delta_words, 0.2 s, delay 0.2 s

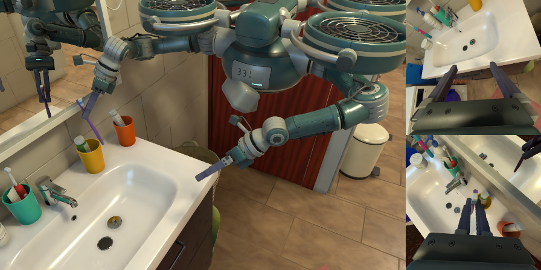R -369 521 751, -52 82 -24, -23 14 96, 10. L 7 606 581, -74 67 4, 43 42 80, 80. Camera 778, -1 63 78, 100 1 0

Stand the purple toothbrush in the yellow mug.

R left 24 down 6 away 20 tipaway 4 ccw 3 tipleft 13 close 3 L right 0
